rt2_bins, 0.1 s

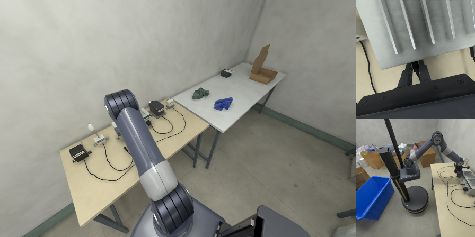R 617 -217 67, 24 -6 -97, -25 -97 0, 18. Base. Camera -14 83 782, 39 -62 -68, -84 -54 0

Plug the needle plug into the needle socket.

0 128 128 128 128 128 128 180 128 128 128
